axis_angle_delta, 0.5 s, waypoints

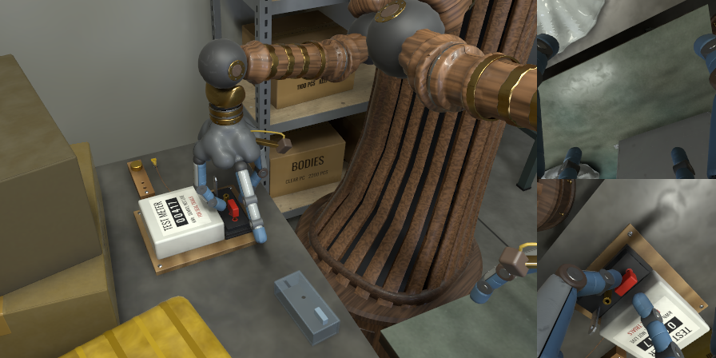R 614 -32 82, 4 8 -100, 93 -36 1, 26, tips 0 -22 179, 142 0 161, 0 24 179, -145 0 158. L 645 574 265, 0 0 -100, 0 -100 0, 195, tips 0 110 179, 110 0 179, 0 -110 179, -110 0 179. Camera 1132 573 793, -55 -54 -64, -71 71 1

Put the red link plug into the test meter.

right position: 0.1 0.0 0.5; rotation: -0.88 0.47 -0.01 5.0; gripper: 2.4; thumb: 0.0 0.0 0.0; index: 0.4 0.0 -0.3; middle: 0.0 -0.2 -0.1; ring: 0.0 0.0 0.1
left position: 0.0 0.0 0.0; rotation: 0.68 -0.73 0.05 0.1
